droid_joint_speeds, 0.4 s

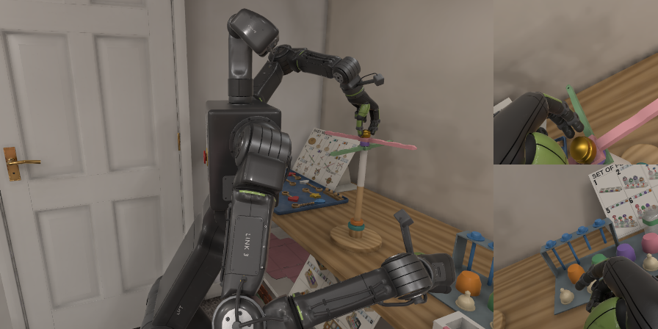R joints -17 29 23 120 81 -57 23, 398 -255 970, 19 85 -49, 98 -19 4, 47, tips 15 4 125, 16 89 126, 6 43 74, -10 40 66, -21 39 60. L joints 140 34 -117 113 91 -84 99, 460 158 1200, 1 0 -100, -89 -46 -1, 38, tips 15 -20 124, 23 -74 125, 6 -74 125, -10 -40 66, -21 -39 59. Torso joints 474. Base. Camera -79 -857 1383, 13 95 -27, 99 -14 0

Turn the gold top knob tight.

[0.00, 0.00, 0.00, 0.01, 0.00, 0.00, 0.00, 0.51, 0.000, 0.000, 0.000, 0.000, 0.000, 0.000, 0.000, 0.000, 0.000, 0.000, 0.000, 0.000, 0.000, 0.000, 0.000, -0.02, -0.32, -0.08, -0.28, 0.29, -0.37, 0.69, 0.60, 0.000, 0.000, 0.000, 0.000, 0.000, 0.000, 0.000, 0.000, 0.000, 0.000, 0.000, 0.000, 0.000, 0.000, 0.000, 0.001, 0.000, 0.000, 0.000]
